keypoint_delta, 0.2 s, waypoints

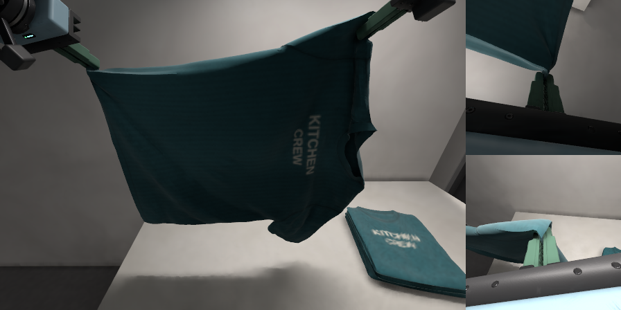R 260 -48 454, -33 54 77, 92 2 38, 3. L -294 6 452, 17 54 83, -98 17 8, 3. Base. Head 0 26. Camera 1471, 0 43 90, 100 0 0

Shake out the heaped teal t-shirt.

R500500500496499498504500501 L500500500504499499495501500 B500500500
